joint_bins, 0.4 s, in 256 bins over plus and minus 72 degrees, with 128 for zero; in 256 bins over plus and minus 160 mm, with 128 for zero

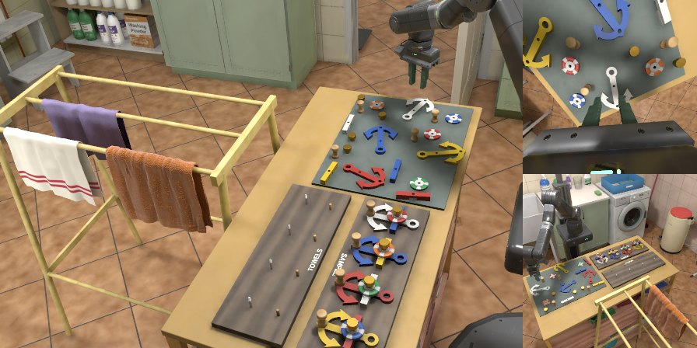R joints 39 55 60 0 65 -106, 509 -447 130, 0 1 -100, 92 -39 -1, 30. Torso joints 537. Base. Camera 199 1127 1109, 39 -67 -64, -90 -41 -12

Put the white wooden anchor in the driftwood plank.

131 142 118 127 124 118 70 128 128 128 128
